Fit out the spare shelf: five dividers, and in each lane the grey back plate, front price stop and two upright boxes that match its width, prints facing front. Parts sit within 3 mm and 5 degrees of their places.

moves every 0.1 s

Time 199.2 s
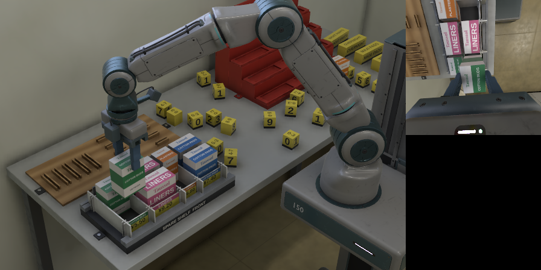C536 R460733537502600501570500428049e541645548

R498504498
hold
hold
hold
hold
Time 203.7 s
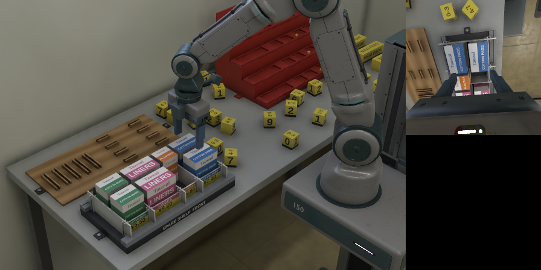C536 R497744580500600499568500426074e564633561

R538498543
R538498543
R538498543501501499500
R538499543
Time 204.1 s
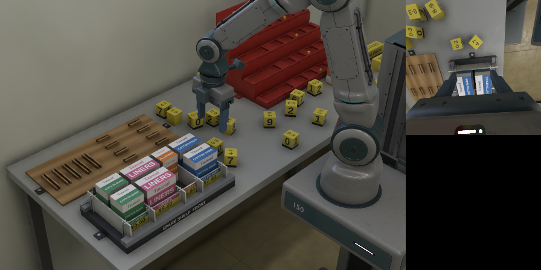C536 R513744597500600500567500426074e572631564

R538500543
R539500543
R539500543500501500500
R538499543
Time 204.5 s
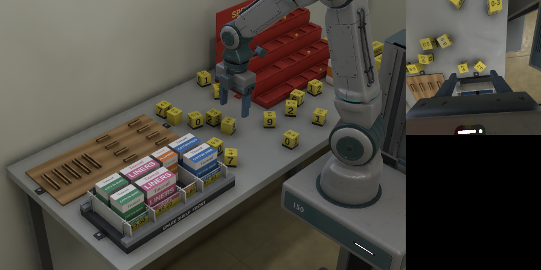C536 R528744614500600499567500425074e577630566

R538500543
R539501543e505502515
R539501543500501499500e504503517
R539501543
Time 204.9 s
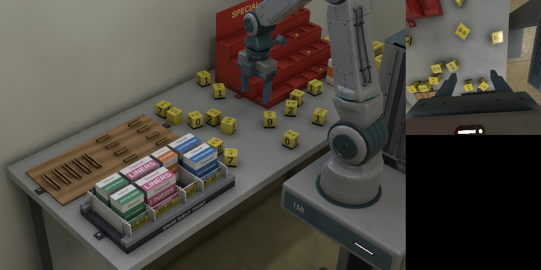C536 R544744632500600499566499425074e579630572

R538501542
R538501542501501500500
R539502543
R539502543
